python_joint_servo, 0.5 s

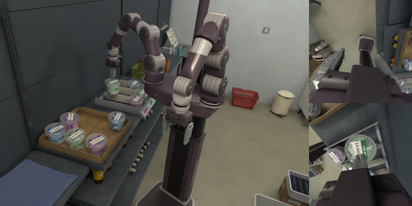R joints 98 21 42 79 1 38 -106, 5 -594 247, 1 1 -100, 12 -99 0, 3. L joints 2 22 -3 123 0 37 -2, 398 197 342, 0 0 -100, 0 -100 0, 94. Torso joints 971. Base. Camera 1075 550 905, -72 -50 -49, -61 79 9
right.servo_j([1.714, 0.373, 0.727, 1.378, 0.018, 0.670, -1.845])
right.gripper.move(0.003)
left.servo_j([0.031, 0.390, -0.050, 2.148, 0.002, 0.654, -0.033])
left.gripper.move(0.094)
torso.move(0.971)
base.move(0.000, 0.000, 0.000)

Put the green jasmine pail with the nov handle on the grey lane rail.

right.servo_j([2.027, 0.544, 0.648, 1.216, 0.006, 0.739, -2.301])
right.gripper.move(0.000)
left.servo_j([0.030, 0.390, -0.050, 2.148, 0.001, 0.653, -0.031])
